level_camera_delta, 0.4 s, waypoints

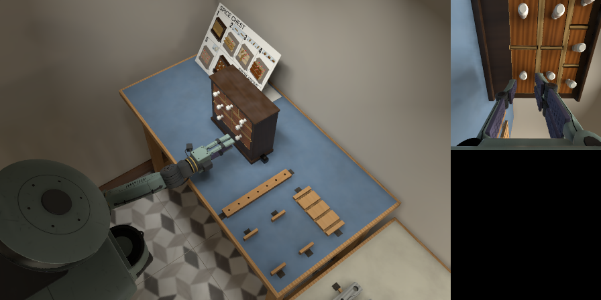R 7 1235 904, 81 0 58, 0 -100 0, 34. Base. Camera 1339, 0 82 58, 100 0 0

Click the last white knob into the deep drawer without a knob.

R477461435500500501552 B500500500
